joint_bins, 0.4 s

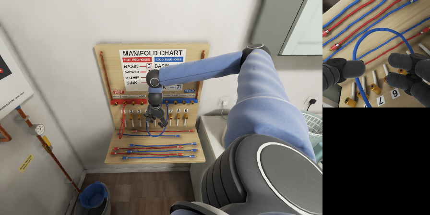R joints 103 77 -117 119 -75 -21 124, 615 -585 302, 20 -21 -96, 98 13 18, 29, tips 0 -26 159, 15 25 160, -15 25 160. Torso joints 934. Base. Head -48 37. Camera 113 -75 964, 53 -59 -60, -74 -67 0

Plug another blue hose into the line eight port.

109 157 124 134 152 109 139 49 128 128 128 128 128 128 128 128 128 128 128 128 128 128 128
